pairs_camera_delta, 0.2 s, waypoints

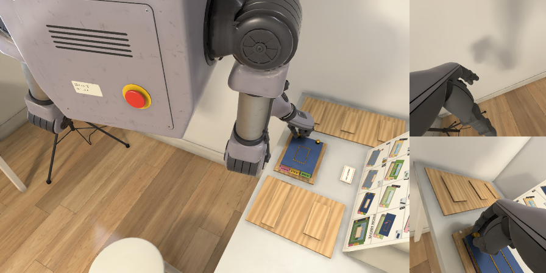R 348 -10 1139, 11 68 73, 98 -18 2, 6, tips 9 37 123, 21 57 124, 5 59 124, -12 43 56, -28 40 51. L -337 -248 1257, 5 68 73, -28 71 -64, 96, tips 15 12 123, 26 -105 124, 5 -106 125, -16 -106 122, -40 -102 103. Base. Camera 1619, -5 -69 -73

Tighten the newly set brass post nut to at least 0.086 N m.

R: position x=+1 y=+2 z=-1 rotation rx=+0.0 ry=+1.1 rz=+1.5 grip=+1 thumb thumb_x=+1 thumb_y=+1 thumb_z=+0 index index_x=+0 index_y=+1 index_z=+0 middle middle_x=+0 middle_y=+1 middle_z=+0 ring ring_x=+0 ring_y=-1 ring_z=+0 little little_x=+0 little_y=+0 little_z=+0 | L: position x=+1 y=+1 z=+0 rotation rx=-0.1 ry=+0.1 rz=-0.1 thumb thumb_x=+0 thumb_y=+0 thumb_z=+0 index index_x=+0 index_y=+0 index_z=+0 middle middle_x=+0 middle_y=+0 middle_z=+0 | base forward=+0 left=+0 turn_left=+0.0
